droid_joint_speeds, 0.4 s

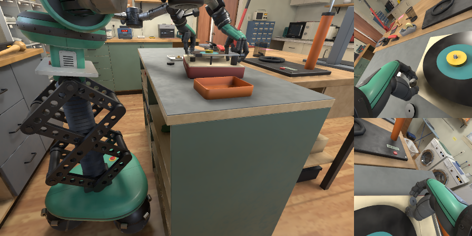R joints 104 42 -97 86 57 -94 101, 620 -272 930, 0 0 -100, 54 -84 0, 35, tips 15 21 124, 23 72 125, 6 72 125, -10 40 66, -22 39 60. L joints 90 13 -79 93 44 -105 94, 537 -26 936, -1 1 -100, -92 -40 0, 17, tips 15 -30 123, 23 -60 125, 6 -64 125, -10 -43 55, -22 -42 50. Torso joints 214. Base. Camera 18 -861 1057, 42 78 -47, 88 -47 1

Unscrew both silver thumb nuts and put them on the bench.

[0.00, 0.00, 0.00, 0.00, 0.00, 0.00, 0.00, 0.73, 0.000, 0.010, 0.000, 0.000, -0.012, 0.000, 0.000, -0.011, 0.000, 0.000, 0.000, 0.000, 0.000, 0.000, 0.000, 0.00, 0.00, 0.00, 0.00, 0.00, 0.00, 0.00, 0.99, 0.001, 0.004, 0.004, 0.003, 0.001, 0.000, -0.001, 0.003, 0.000, 0.000, 0.000, 0.000, 0.000, 0.000, 0.000, 0.000, 0.000, 0.000, 0.000]
